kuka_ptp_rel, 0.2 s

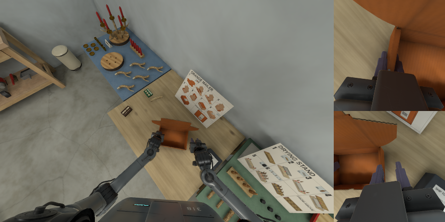R joints -24 31 -40 120 34 -55 17, 315 -186 165, 54 -1 -84, -1 -100 0, 30. L joints -8 8 -40 81 20 -45 17, 376 74 26, 46 -5 -89, -12 -99 0, 14. Torso joints 639. Base. Camera 216 3 966, 36 2 -93, 6 -100 0

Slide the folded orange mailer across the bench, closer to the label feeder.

L: PTP_REL {A1 4.93, A2 -3.09, A3 -0.54, A4 -5.50, A5 -4.15, A6 0.47, A7 -1.39}
L: GRIP(11.7)
